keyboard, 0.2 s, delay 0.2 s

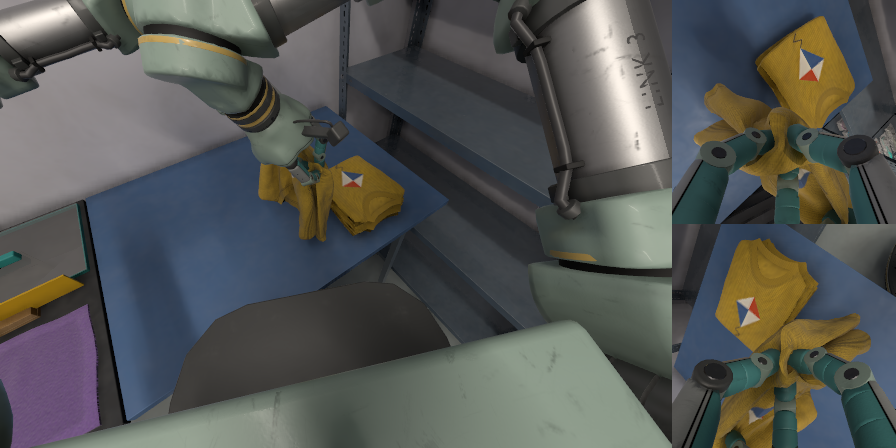R -38 290 326, 35 87 34, -70 48 -53, 4, tips 0 -9 147, 8 7 147, -9 7 146. L -118 290 434, 43 88 22, 71 -48 52, 6, tips 0 10 146, 4 -7 146, -14 -4 147. Base. Head -12 54. Camera 551, 0 82 58, 100 0 0

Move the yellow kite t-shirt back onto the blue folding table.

R> a1 f5 i2 l2 z26 L> f4 i2 l2 z23
